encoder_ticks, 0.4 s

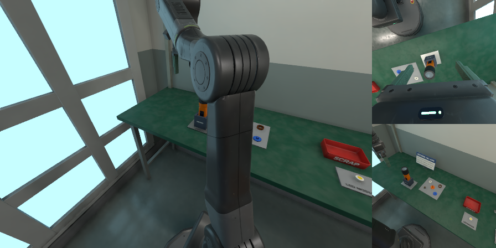R joints -54 27 37 0 115 61, 411 365 325, 0 0 -100, 14 99 0, 110. Torso joints 256. Base. Camera -95 49 512, 67 43 -60, 54 -84 0
1439,2359,2474,2048,3360,2748,110,256,0,0,2048

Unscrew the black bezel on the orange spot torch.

1439,2357,2476,2048,3359,2748,110,256,30,28,2071
